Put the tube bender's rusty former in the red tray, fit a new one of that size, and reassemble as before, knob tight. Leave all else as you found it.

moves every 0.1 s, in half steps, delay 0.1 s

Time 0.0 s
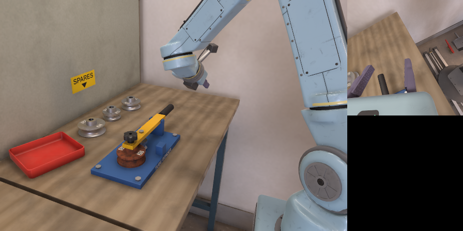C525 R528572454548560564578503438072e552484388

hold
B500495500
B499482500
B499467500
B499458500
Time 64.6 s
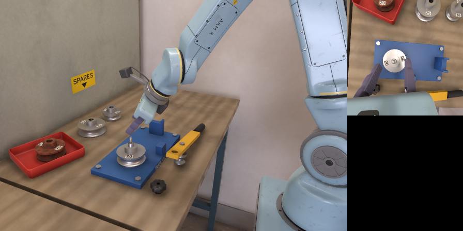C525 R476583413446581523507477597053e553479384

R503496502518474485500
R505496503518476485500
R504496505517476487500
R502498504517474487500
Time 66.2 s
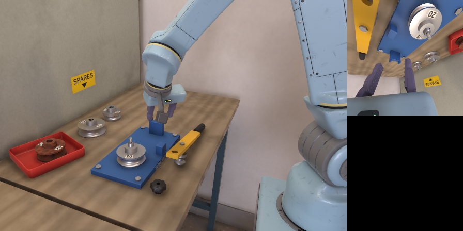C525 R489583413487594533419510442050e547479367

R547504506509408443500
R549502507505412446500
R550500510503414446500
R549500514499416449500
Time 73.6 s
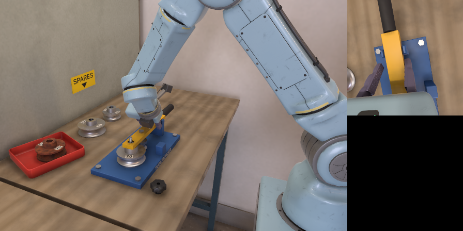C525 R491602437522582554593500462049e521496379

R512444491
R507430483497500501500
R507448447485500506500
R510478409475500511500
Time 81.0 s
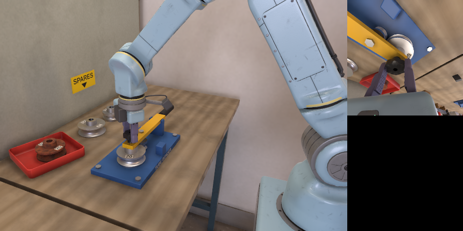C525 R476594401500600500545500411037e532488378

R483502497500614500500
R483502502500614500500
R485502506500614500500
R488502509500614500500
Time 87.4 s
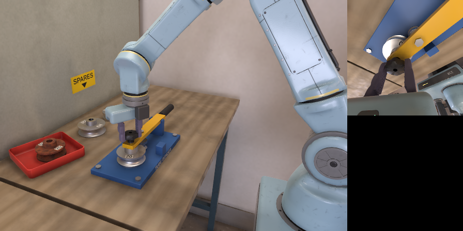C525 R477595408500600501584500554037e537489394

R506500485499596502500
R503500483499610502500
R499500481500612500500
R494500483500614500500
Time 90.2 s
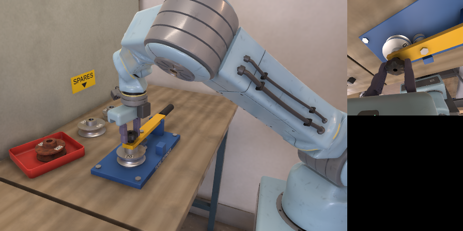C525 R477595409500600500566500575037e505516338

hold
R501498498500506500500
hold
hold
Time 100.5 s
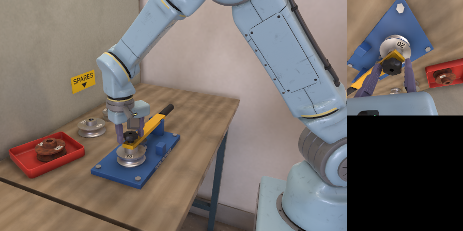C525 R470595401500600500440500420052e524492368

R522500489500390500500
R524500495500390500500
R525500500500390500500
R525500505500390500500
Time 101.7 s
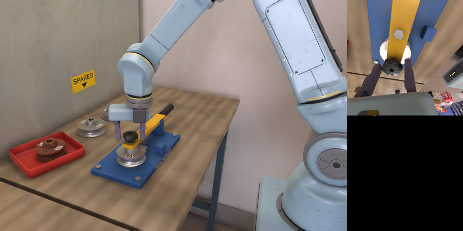C525 R479595407500600500595500530052e537488393

R485500510500422500460
R493500505500466500460
R498500499500494500460
R502500501
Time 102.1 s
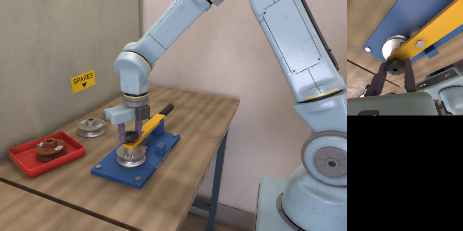C525 R477595408499600500579500562037e537489396

hold
hold
hold
R504500493498548499500
R505500487498594499500
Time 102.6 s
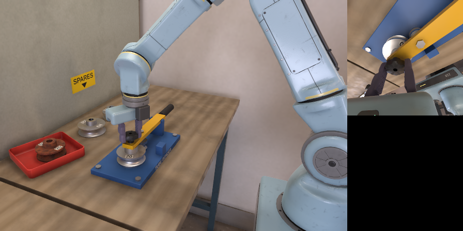C525 R477595408500600500587500550037e537489395

R503500483500610500500
R501500482500612500500e487494454
R496500482500614500500
R493500484500610500500
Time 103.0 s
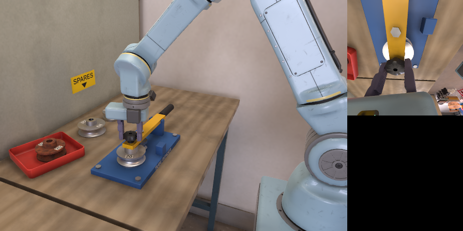C525 R478595404500600500595500469037e534488386

R489500487500612500500
R486500488500616500500
R483500490500618500500
R482500495500618500500
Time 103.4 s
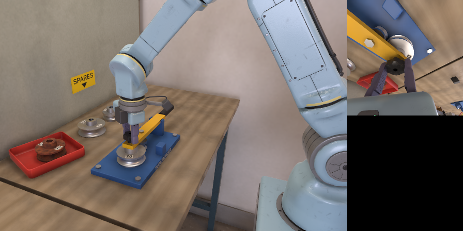C525 R475595401500600500538500408037e531488378

R480500498500618500500
R480500503500614500500e474514460
R482500508500616500500e473516459
R484500512500616500500
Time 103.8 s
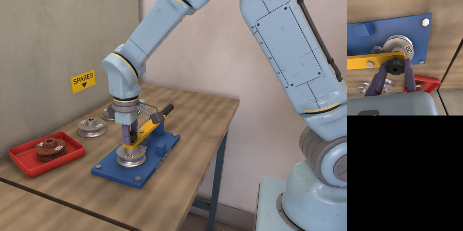C525 R472595401500600500463500407037e527490372

R487500515500618500500
R490500517500616500500
R494500519500616500500
R498500520500616500500
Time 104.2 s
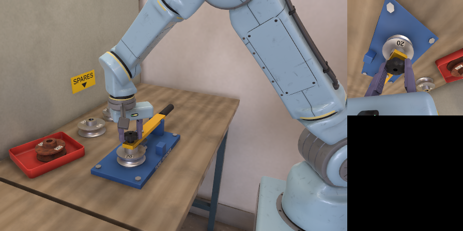C525 R469595405500600500402500481037e520495363

R503500520500616500500
R505500519500620500500e471530458
R509500517501618498500
R513500514501614498500
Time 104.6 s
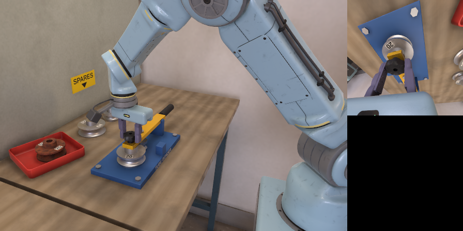C525 R470595408500600500423500564037e514501355

R516500512501614498500
R518500508501616498500
R519500504501616498500
R519500499499616497500
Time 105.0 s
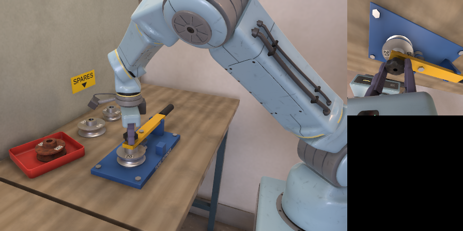C525 R473595410500600500500500600037e509509346

R518502496499616497500
R517502491501616498500
R513502489500608500500
R510502490500594500500
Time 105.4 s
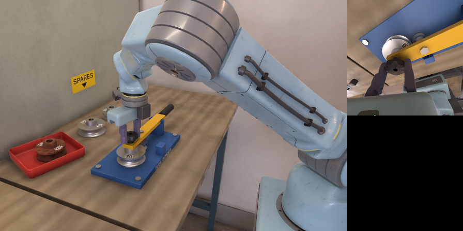C525 R477595409500600500575500566037e504519336

R508502491498576499500
R504502493498558499500
R503500495501538498500
R500502496501518498500
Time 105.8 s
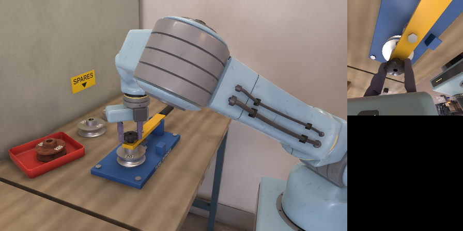C525 R478595407500600500596500530038e502525331

R499502497
hold
R500502500500502500516
hold
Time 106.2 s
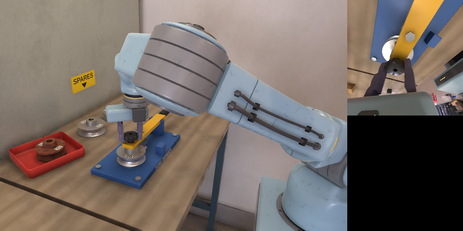C525 R478595407500600500596500528038e501526331

hold
hold
R498500499
R503490502500496500500
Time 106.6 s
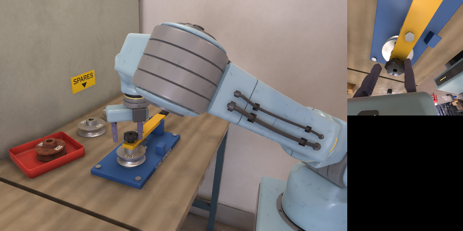C525 R478595407500600500596500527054e501526331

R509474505500488500500
R508448509499468502500
R500428512500444504505
R495422513507432513500
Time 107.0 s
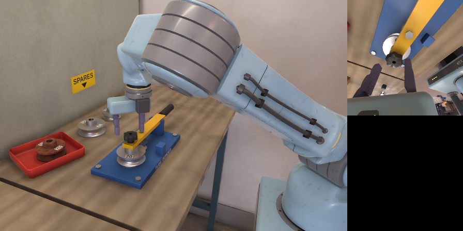C525 R479587408499600500590501543054e504520333

R493426512515430527510
R493438508518440533500
R494452506519452536504
R492460502521460535500e562448496
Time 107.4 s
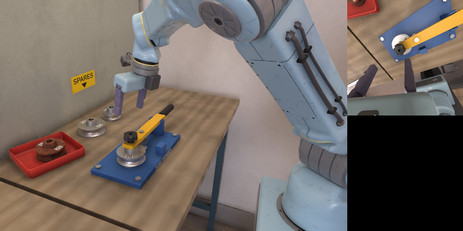C525 R477571411474596507555509583068e522499336

R494458503524464534504e564452497
R495458502527466534500e569452504
R496460502526468531500e570454510
R498472499518478522500
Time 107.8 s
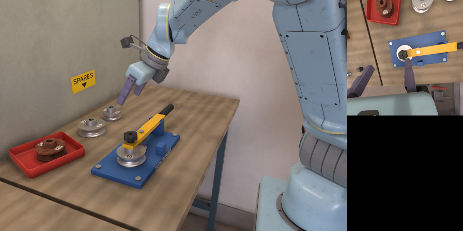C525 R477563411451586514533503594072e533491336

hold
hold
hold
hold
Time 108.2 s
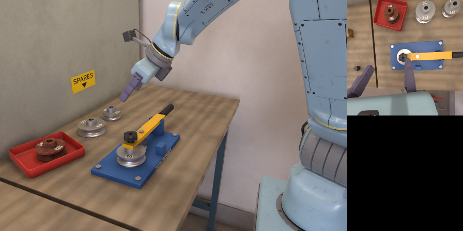C525 R476561411445582515526500596072e540486338

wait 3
R500498500502500501500
hold
R500500500500500500500
hold
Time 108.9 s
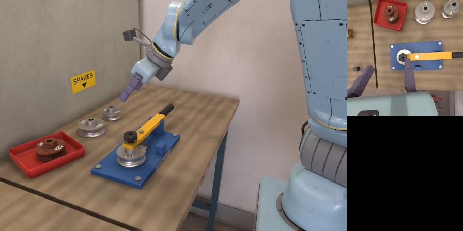C525 R476561411445582515526500596072e540487337

hold
hold
hold
hold
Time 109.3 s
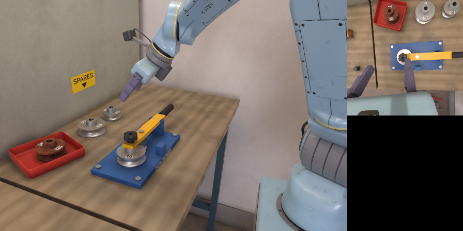C525 R476561411445582515526500596072e540487337

hold
hold
hold
hold
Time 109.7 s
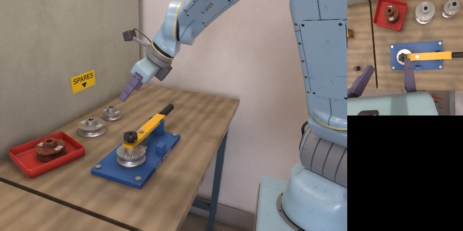C525 R476561411445582515526500596072e540487337

done
